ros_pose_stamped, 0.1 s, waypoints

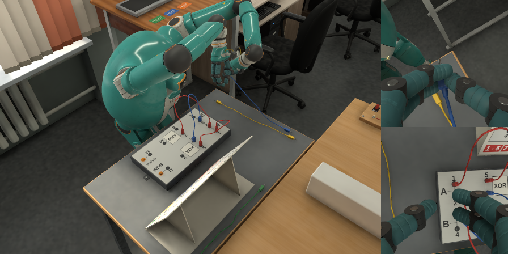R 399 -44 262, 24 -29 -93, -35 -92 20, 17, tips 0 -17 145, 12 16 147, -12 16 147. L 355 158 155, -56 28 -78, 72 63 -29, 0, tips 0 8 144, 12 0 143, -12 -12 147. Base. Camera 755 -1086 1109, -32 63 -71, 91 40 -5
right_pose: {position: {x: 0.3992, y: -0.0440, z: 0.2623}, orientation: {x: 0.968, y: -0.161, z: 0.145, w: 0.127}}
right_gripper: {position: 0.0167}
right_thumb: {thumb_x: 0.0000, thumb_y: -0.0174, thumb_z: 0.1451}
right_index: {index_x: 0.0115, index_y: 0.0164, index_z: 0.1467}
right_middle: {middle_x: -0.0115, middle_y: 0.0164, middle_z: 0.1467}
left_pose: {position: {x: 0.3551, y: 0.1583, z: 0.1550}, orientation: {x: -0.430, y: -0.839, z: 0.002, w: 0.335}}
left_gripper: {position: 0.0000}
left_thumb: {thumb_x: 0.0000, thumb_y: 0.0083, thumb_z: 0.1441}
left_index: {index_x: 0.0115, index_y: 0.0004, index_z: 0.1429}
left_middle: {middle_x: -0.0115, middle_y: -0.0123, middle_z: 0.1475}
base: {forward: 0.0000, left: 0.0000, turn_left: 0.000}

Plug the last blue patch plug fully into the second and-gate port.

right_pose: {position: {x: 0.3993, y: -0.0439, z: 0.2623}, orientation: {x: 0.968, y: -0.164, z: 0.143, w: 0.128}}
right_gripper: {position: 0.0172}
right_thumb: {thumb_x: 0.0000, thumb_y: -0.0171, thumb_z: 0.1451}
right_index: {index_x: 0.0115, index_y: 0.0163, index_z: 0.1468}
right_middle: {middle_x: -0.0115, middle_y: 0.0163, middle_z: 0.1467}
left_pose: {position: {x: 0.3942, y: 0.1862, z: 0.1796}, orientation: {x: -0.560, y: -0.808, z: -0.015, w: 0.182}}
left_thumb: {thumb_x: 0.0000, thumb_y: -0.0003, thumb_z: 0.1400}
left_index: {index_x: 0.0115, index_y: 0.0013, index_z: 0.1417}
left_middle: {middle_x: -0.0115, middle_y: 0.0045, middle_z: 0.1403}
base: {forward: 0.0001, left: 0.0001, turn_left: 0.000}
